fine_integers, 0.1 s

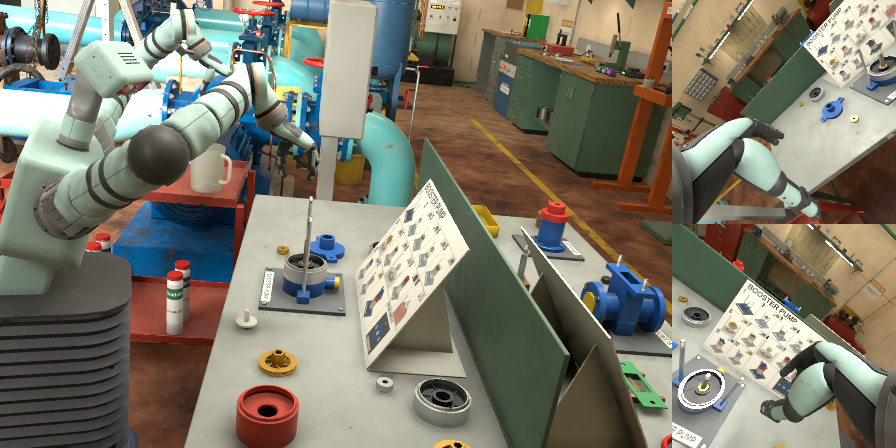R 530 -240 314, 6 14 -99, 92 -39 0, 25, tips 13 13 104, 13 64 105, 5 37 62. L 446 273 357, 0 0 -100, -98 17 0, 81, tips 13 10 103, 18 -89 104, 3 -90 105. Base. Camera 192 -1436 690, 32 88 -36, 95 -30 10
52952,-23988,31366,-25420,-16859,-1921,2473,1286,1328,10445,1266,6444,10506,514,3678,6221,44598,27338,35703,20195,-24046,40,8060,1271,1030,10332,1781,-8902,10427,341,-8950,10525,0,0,0

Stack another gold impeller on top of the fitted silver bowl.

50266,-28105,33204,-25245,-17874,-937,2446,1278,1357,10443,1267,6442,10504,514,3702,6216,44607,27308,35714,20205,-24051,28,8060,1271,1030,10332,1781,-8902,10427,342,-8950,10525,1,1,0
